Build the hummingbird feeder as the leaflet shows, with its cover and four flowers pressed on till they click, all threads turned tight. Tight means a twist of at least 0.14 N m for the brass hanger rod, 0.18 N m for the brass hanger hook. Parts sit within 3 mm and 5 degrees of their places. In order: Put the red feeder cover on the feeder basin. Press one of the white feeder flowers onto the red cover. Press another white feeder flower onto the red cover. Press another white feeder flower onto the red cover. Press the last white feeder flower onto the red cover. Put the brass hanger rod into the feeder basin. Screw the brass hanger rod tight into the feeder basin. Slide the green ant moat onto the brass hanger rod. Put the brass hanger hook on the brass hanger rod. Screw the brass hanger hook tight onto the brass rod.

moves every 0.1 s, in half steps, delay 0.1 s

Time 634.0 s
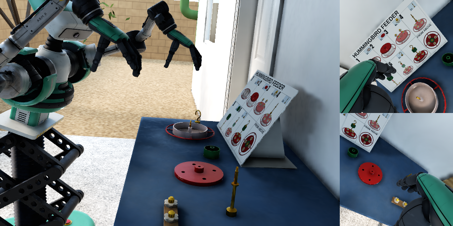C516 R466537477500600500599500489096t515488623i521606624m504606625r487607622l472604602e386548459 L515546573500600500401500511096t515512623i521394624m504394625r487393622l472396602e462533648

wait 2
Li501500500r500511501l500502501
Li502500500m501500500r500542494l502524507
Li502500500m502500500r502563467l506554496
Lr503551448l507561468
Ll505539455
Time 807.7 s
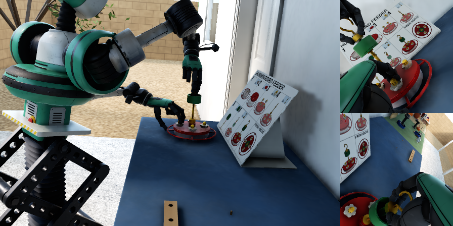C516 R530567579499599490508490401016t516529624i524561625m507559625r490543556l478542551e512502531 L511606581550586486417551523058t514488624i524417625m506413625r490457556l478458551e392593630

hold
hold
Rt503517495m499493497 Li497513499
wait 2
Ri498490496
R506502502499496502500t501508498i499495498m500497498
R507502504499488502500t500499500i500501500m500501500 Lt504482498
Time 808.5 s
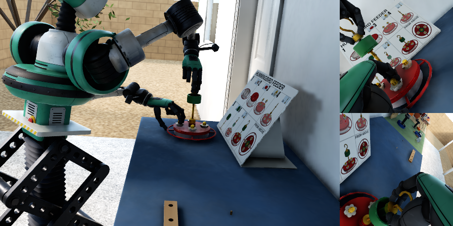C516 R530567579499599490508490401016t516529624i524561625m507559625r490543556l478542551e512502531 L511606581550586486417551523058t514488624i524417625m506413625r490457556l478458551e392593630

R506500502502464501500
R501500498504436501500t500498500i500501500m500501500
R500500497507410501500t500498500i500502500m500502500e499470446
R500500494509394502500t500497500i500503500m500503500 Lt503483498
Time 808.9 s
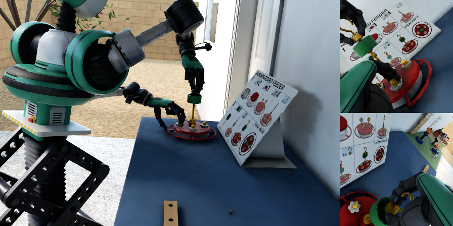C516 R531568579501600491542492410021t517526624i524562625m507561626r490543556l478542551e513500528 L511606581550586486417551523058t516487624i524417625m506413625r490457556l478458551e392593630

R501498496507386504500t500497500i500503500m500503500
R503500497506384505500i500502500e525522386
R503500500505384504500t499500500i500502500m500502500r500500501l500500501e534558376
R503500500503384503500t499502500i500502500m500504500r500497503l500498504e532586372
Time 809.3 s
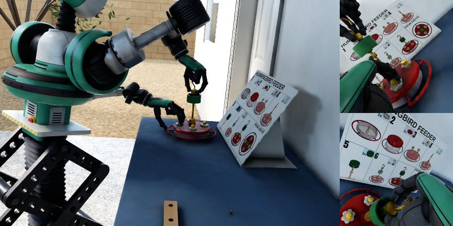C516 R531567579503600498596497471027t517523624i524566625m507564626r490543556l478542551e515499508 L511606581550586486418552523057t516487624i524417625m506413625r490457556l478458551e392593630

R506498500503384503500t499503500r500498506l500499503
R506500500503386503500r500500504l501498505 Lt502483498
R504500501504388501500r500500503l500500503 Lm502513498
R504500501503392500500r500500502l500500503
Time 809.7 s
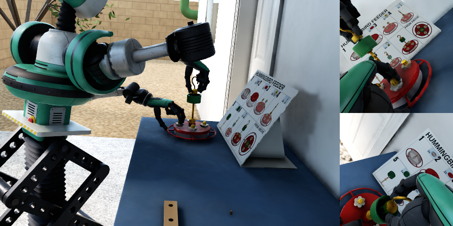C516 R531567579502600500589498545027t516525624i524568625m507568626r490541561l478540555e519516483 L511606581550586486418552523057t516487624i524417625m506413625r490457556l478458551e392593630

R506500502503398503500r500500502l500500502
R506500502503402503500r500500502
R506500502503404503500r500500502
R506500502503404503500l501500501
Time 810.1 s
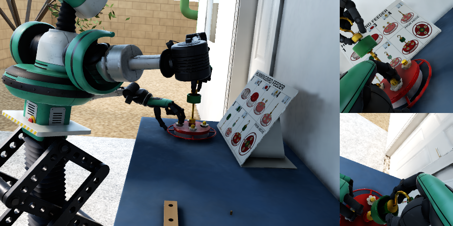C516 R531567579502600502533498594027t516526624i524568625m507568626r490541564l478540558e516527472 L511606581550586486418552523057t515487624i524417625m506413625r490457556l478458551e392593630

R505500504502402504500r500500502
R502500504500394506500r500499501
R502500504500388506500r500499501l500499501
R500500506502384504500
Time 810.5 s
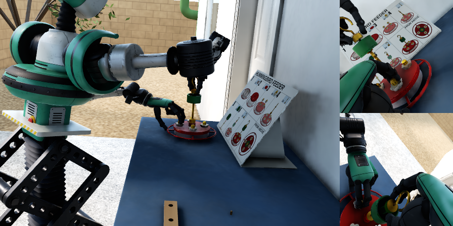C516 R532567579500600502460498592027t516526624i524568625m507568626r490541566l479540559e520526479 L511606581550586486418552523057t515487624i524417625m506413625r490457556l478458551e392593630

R499500504502382504500
R499502504499382504500e515490619
R499502502499388504500
R500502500500406503500e499488592
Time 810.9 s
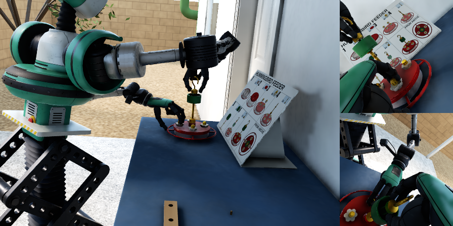C516 R531567580497600501402497519027t516526624i524568625m507568626r490540566l479539560e525524501 L511606581550586486417552523057t515487624i524417625m506413625r490457556l478458551e392593630

R500504497499430502500 Lt502483498
R501502496497462500500
hold
hold
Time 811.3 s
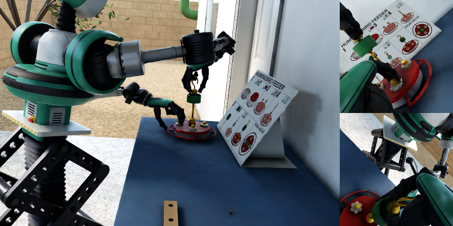C516 R531568579496600499403496477027t516526624i524568625m507568626r490540566l479539560e525523514 L511606581550586486418552523057t515487624i524417625m506413625r490457556l478458551e392593630

hold
Lt501483498
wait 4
R502498501t499503500i500496500m500496500
R503498500500502500500t499504500i500495500m500494500
R503498500500506500500t500504500i500495500
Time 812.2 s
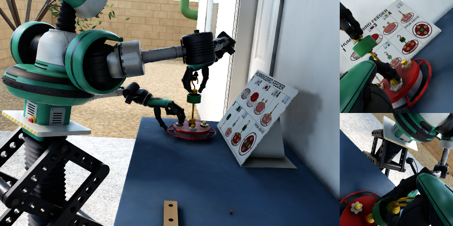C516 R531568579496600499403496477026t515526624i524567625m507567626r490540566l479539560e525523515 L511606581550586486418552523057t515487624i524417625m506413625r490457556l478458551e392593630

R503500500500516500500t500504500i500495500m500499499
R502500501500538500500t500503499i499498499m500497498e502498467
R502500501500564500500t501511497i499495498m499493497r500500498l500501498
R501500498500590500500t502517494i498493497m499489496r500500497l501500497e501502413
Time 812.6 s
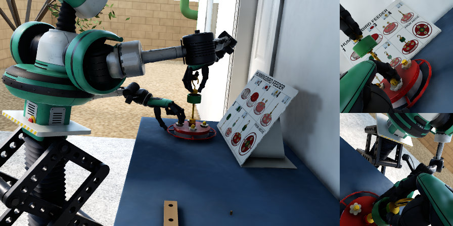C516 R531567579497600499400497491019t514529624i524562626m507565626r490540566l479539560e525523511 L511606581550586486417552523057t515487624i524417625m506413625r490457556l478458551e392593630

R501498498500608500500t503518494i499491497m499489496l501501497
R500498500500616500500r500500497l501501497
R502498501500616500500r500500497e476512391 L500516500e497506497
R502498501501612498500r500500497l500500498 Le498508499
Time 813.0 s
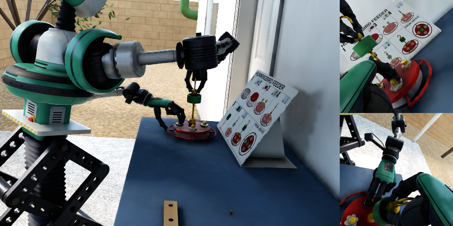C516 R531568579497600501415497552016t515531624i524562625m506563625r490540563l479540557e523525491 L511606581550586486417552523057t515487624i524417625m506413625r490457556l478458551e392592630

R502498501501608498500i498492497r500500497l500500498
R502498501501604498500
R500498503501600498500r500501497l500501498
R500498503500596500500
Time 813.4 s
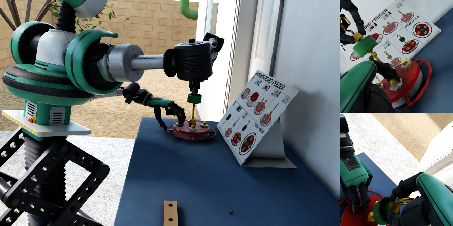C516 R531568579499600502489498599016t515531624i524561625m506563625r491540559l479540553e518528474 L511606581550586486417551523058t515487624i524416625m506413625r490457556l478458551e392593630

R503498503500596500500e497484503
R503498503498598499500t501517495r499501499l500501499
R503498503498606499500e518464550
R503500503498614499500
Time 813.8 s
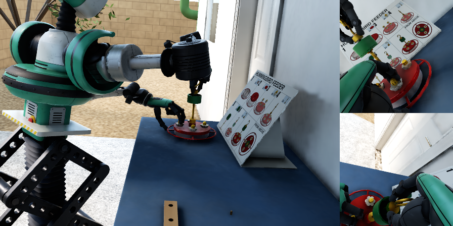C516 R531568579501600503549497587016t515531624i524561625m506562625r491541557l479541552e517526473 L511606581550586486417551523057t515487624i524416625m506413625r490457556l478458551e392593630

R506500502498616499500t501518494m500492497r500501499l500500499
R506500502496618499500e515436617 Lt503483498
R504500501496618499500e504438623 Lm502514498
R504500501496618499500 Lt503483499
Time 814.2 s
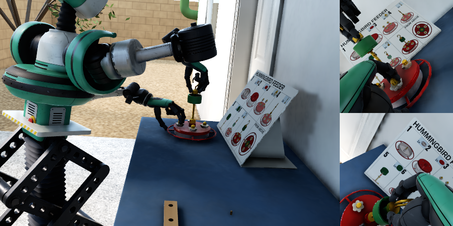C516 R531568580503600502597497523016t515530624i524561624m506562625r490542556l478542551e521515492 L511606581550586486417551523058t515487624i524416625m506413625r490457556l478458551e392593630

R503500500496618499500e485458612
R503500500496618502500e470450604
R501500498497618500500e468460589
R501500498497614500500e471476576
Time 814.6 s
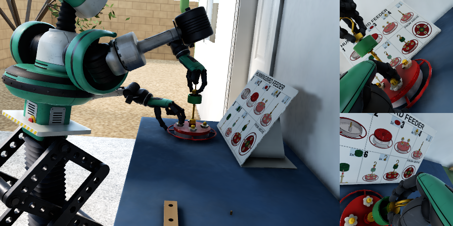C516 R532568580503600499581497441016t514531624i524561624m506562625r490542556l478542551e518505515 L511606581549586486417551523058t515487624i524416625m507413626r490457556l478458551e392593630

R503500500496594502500
R503500500497570503500e489500533
R501500498499540502500
hold
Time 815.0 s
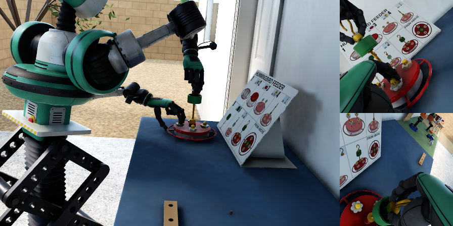C516 R532568579501600496519496402016t513531624i524561624m506563625r490542556l478542551e514503527 L511606581549586486417551523058t515487624i524416625m507413626r490457556l478458551e392593630

Rt504518494i498493498m500491496r500501500
R500500500500500503500
hold
Rt504515495i499494498m500492497 Lt504483498
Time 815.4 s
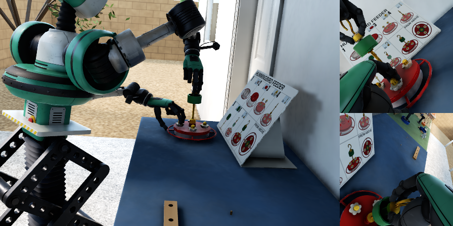C516 R532568579501600496508496400016t514531624i524561625m506563625r490543556l478542551e514503528 L511606581549586486417551523058t514487624i524416625m507413626r490457556l478458551e392593630

R501500498500496503500t501506498i500497499m500497499
R501498498502492504500t499500500i500501500m500501500
R500496500500470503500t499499500
R498496499502442501500t499499500i500502500m500502500
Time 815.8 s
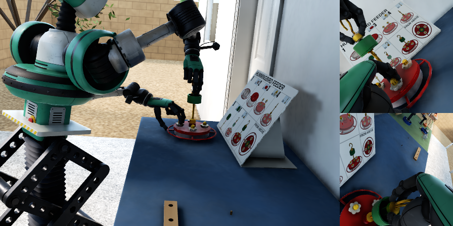C516 R531567579499600497511497401018t514529624i524561625m506563625r490543556l478542551e514503527 L511606581550586486417551523057t515487624i524416625m507413626r490457556l478458551e392593630

R497498497502414501500t500499500i500503500m500502500e498478456
R498498496503396500500t500499500m500503500
R501498496503386500500m500502500e506488417
R503500497502384501500t499500499 Lt504484498
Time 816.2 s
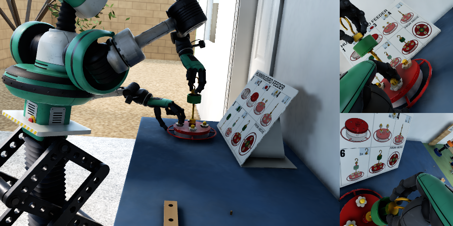C516 R531567579500600497556497417023t514526624i524564625m506565626r490543556l478542551e514499518 L511606581550586486418552523057t515487624i524416625m507413625r490457556l478458551e392593630

R503502500502384501500t499501499e524540388
R503500500504384501500e528576376
R503500500504384501500t499502499e521598372 Lm502513498
R506500500504384501500t500501500 Lm502514498
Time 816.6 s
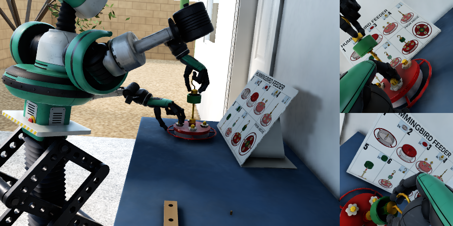C516 R531567579502600500600498499025t513526624i524565625m506567626r490543556l478542551e518507496 L511606581550586486418552523057t515487624i524416625m507413625r490457556l478458551e392593630

R506500500503388500500m500501500
R504498501504392501500r500499501l500499501 Lm502513498
R503500503504396501500i500501500r500498502l500499502
R505500504504400501500t501500500r500498503l501499503
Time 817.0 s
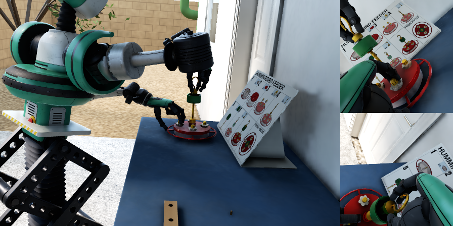C516 R531567579501600501568498573025t513527624i524565625m506568626r490543556l478542551e517524475 L511606581550586486418552523057t515487624i524416625m507413625r490457556l478458551e392593630

R506500502503402503500l501499502e497508492
R506500502505404504500r500500502l501499502
R505498504505404504500i500501501r500500502l500499502 Lm501514498
R502502504502398504500
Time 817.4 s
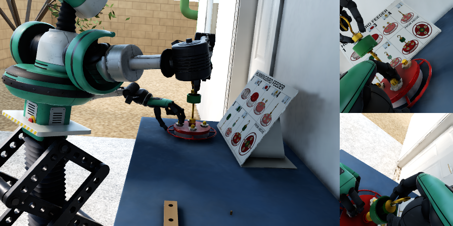C516 R532567579500600503501497600025t514527624i524566625m506568626r490541559l479540554e517527473 L511606581550586486418552523057t516487624i524416625m507413625r490457556l478458551e392593630

R502502504502388504500t500500501r500500502l500500502 Lm501513498
R500502506503384503500r500500502
R499500504503384503500i500499499 Lm502514498
R499500504502384504500
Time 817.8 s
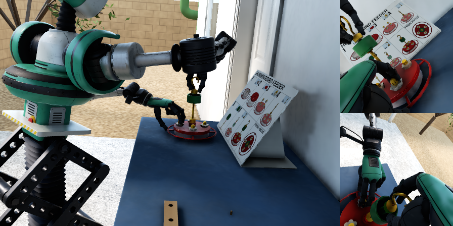C516 R532567580498600502429497570026t514526624i524567626m506568626r490541562l478540556e523525488 L511606581550586486418552523057t516487624i524416625m507413625r490457556l478458551e392593630

R499502502500384503500e510490620
R500504500500400503500
R500502497499424502500e495490567 Lm502513498
R501504496499456502500
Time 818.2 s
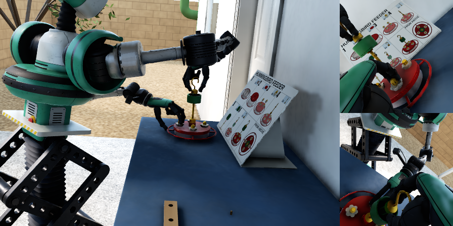C516 R531567580496600501400496496026t514527625i524567625m506568626r490541563l478540556e525523510 L511606581550586486418552523057t516487624i524416625m507413625r490457556l478458551e392593630

Rr500500501
Rt501500500r500500502l500500502 Lt502484498
Ri500501501
Rr500500502
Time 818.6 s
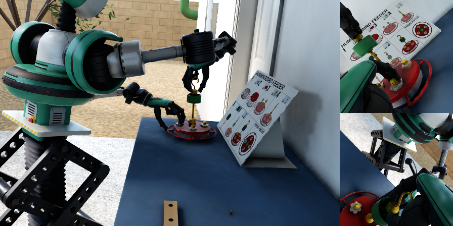C516 R531567579495600500403495477026t514527625i524567625m506568626r490541564l478540557e524523514 L511606581550586486418552523057t516487624i524416625m507413625r490457556l478458551e392593630

Rt500499500l501500501
Rr500499501
hold
Rl500499501
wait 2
R501500498498500499500t500506500i500494500m501495500
R501500498498502496500i500493500
R501500498498506496500t500506500i500493500m500494500
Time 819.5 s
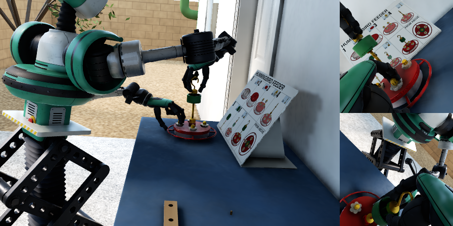C516 R531567579495600499403495477025t515527625i524567626m506567626r490540566l479539560e524523515 L511606581550586486418552523057t515487624i524416625m507413625r490457556l478458551e392593630

R501500498498516499500t501504499i499497499m500497499
R501500498500538500500t501512496i499495498m499494497r500501498l500501498e504494469
R500500500500564500500t502519494i499493497m499492496r500500497l501500497
R500500500501590498500t503518494m499491496l501501497 Lm502514498
